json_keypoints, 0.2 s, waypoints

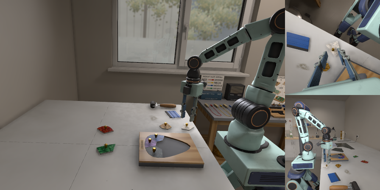R 234 -178 68, 1 0 -100, -67 74 0, 42. Base. Camera 502 670 450, -3 -95 -31, -100 1 4
{"arm": {"points": [232.7, -178.7, 187.9, 254.5, -201.3, 68.1, 213.0, -155.5, 67.8]}, "base": [0.0, 0.0, 0.000]}

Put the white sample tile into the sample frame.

{"arm": {"points": [230.7, -176.7, 153.9, 252.6, -199.3, 34.1, 211.0, -153.5, 33.8]}, "base": [-0.2, -0.1, 0.000]}
